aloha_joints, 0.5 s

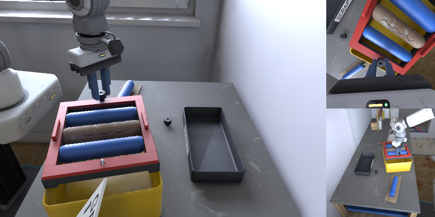R joints 15 11 113 0 56 17, 485 -112 169, -1 0 -100, -52 -85 1, 22. Torso joints 452. Camera 713 -589 482, -11 81 -58, 99 16 3
[0.256, 0.188, 1.975, -0.006, 0.983, 0.299, 0.20, 0.452]

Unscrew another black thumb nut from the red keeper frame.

[0.261, 0.187, 1.974, 0.008, 0.989, -0.876, 0.00, 0.452]
